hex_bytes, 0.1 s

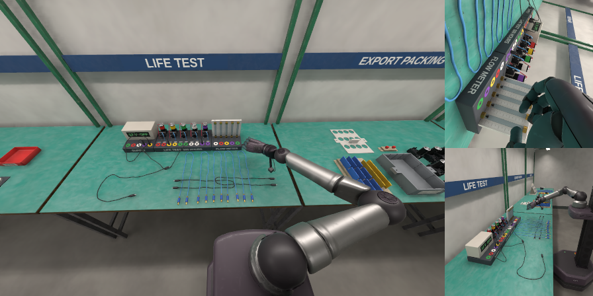R 165 645 624, -4 43 90, -100 -4 -3, 11, tips 17 28 106, 17 66 108, 6 44 74, -10 40 66, -21 39 60. Base. Camera 786, 0 74 67, 100 0 0

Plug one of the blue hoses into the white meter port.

8228177FA7E182D804E08800800800800800800800800800800800800800800800800800800
